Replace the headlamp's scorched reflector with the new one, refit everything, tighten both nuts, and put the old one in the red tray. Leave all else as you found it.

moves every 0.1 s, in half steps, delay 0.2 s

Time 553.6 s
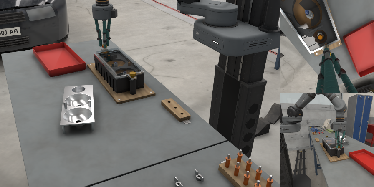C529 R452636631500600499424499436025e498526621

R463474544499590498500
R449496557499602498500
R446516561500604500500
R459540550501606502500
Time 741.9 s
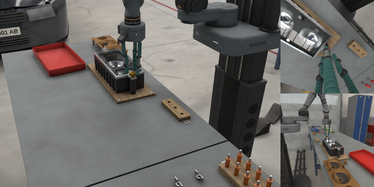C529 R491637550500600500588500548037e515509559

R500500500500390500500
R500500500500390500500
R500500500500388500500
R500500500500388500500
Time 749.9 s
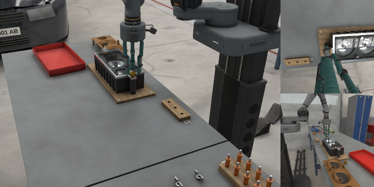C529 R491637550500600500405500532037e514510564

R500500500500388500500
R499500498500388500500
R500504500501388502500
R500510500501394502500
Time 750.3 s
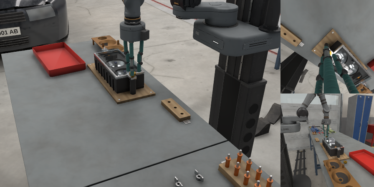C529 R491637550500600500419500442037e514511567

R500510500500420500500
R500510500500450500480
R500506500500476500500
R500502500
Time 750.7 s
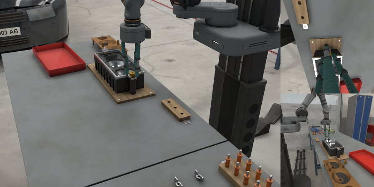C529 R491639550500600500466500406036e513513567

hold
hold
hold
hold
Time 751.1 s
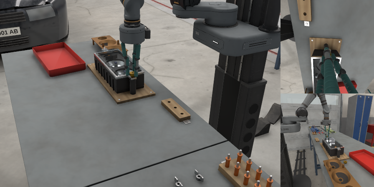C529 R490639550500600500470500405026e513513567

hold
R504500499500508500500
R504500499500550500500
R504500499499594498500
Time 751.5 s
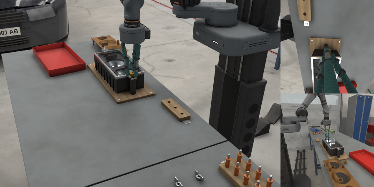C529 R490639550500600500468500405025e513513567

R504500499499616498500
R504500499499620498500
R506500498499620498500
R506500498497620499500
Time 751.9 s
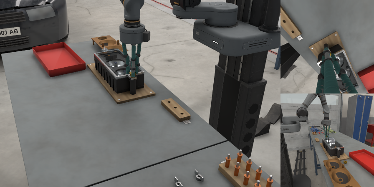C529 R490639550500600500411500455025e512512565

R506500498497620499500
R506500498497622499500
R506500498497622499500
R506500498497620499500
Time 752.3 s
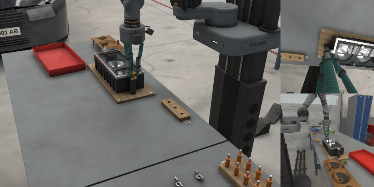C529 R490639550499600501409499541025e512512563

R506500498497620499500
R504500499497620499500
R504500499497622499500
R503500497497622499500
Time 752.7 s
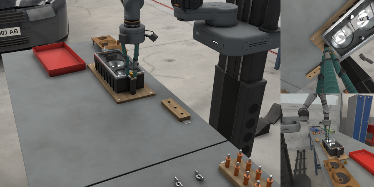C529 R491639550500600501474499597025e512511561

R503500497497620499500
R503500497498620501500
R503500497498622501500
R503500497498620501500
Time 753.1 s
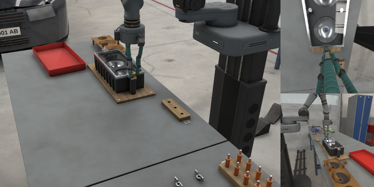C529 R491639550500600501559500581025e512511559

R501500497498620501500
R501500497498622501500
R502500499498622501500e502500499
R502500499498620501500
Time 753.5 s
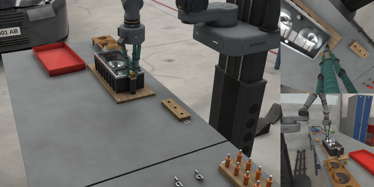C529 R491639550500600501600500505025e513511557

R502500499498620501500
R502500499498612501500
R502500499498570501500
hold
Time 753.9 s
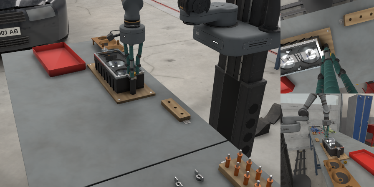C529 R491639550500600501575500434025e514511556

hold
hold
R502500499500500500510
R502500499500500500505
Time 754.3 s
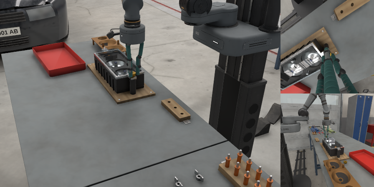C529 R491639550500600500560500420025e514511556

R500500500498500501500
hold
R498494501500492500500
R500484500500476500500
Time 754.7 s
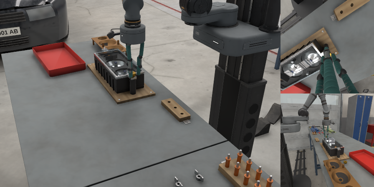C529 R491639550500600500560500420030e514511556

R500484500500450500504
R500492500500416500500
R500498500500396500506
R500500500500390500500
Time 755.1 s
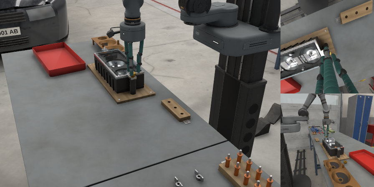C529 R491637550500600500579500439033e516510557

R500500500500388500500
R502500499500388500500
R502500499500388500500
R500502500500388500500
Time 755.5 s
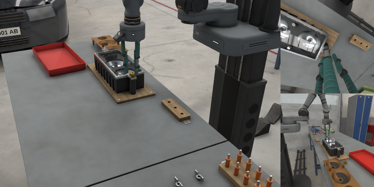C529 R491636550500600500596500528037e515509559

R500500500500388500500
R500500500500388500500
R500500500500388500500
R500500500500388500500
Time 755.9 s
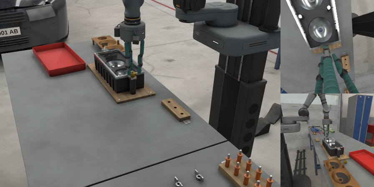C529 R491637550500600500543500590037e514509561

R500500500500388500500
R500500500500388500500
R500500500500390500500
R500500500500390500500
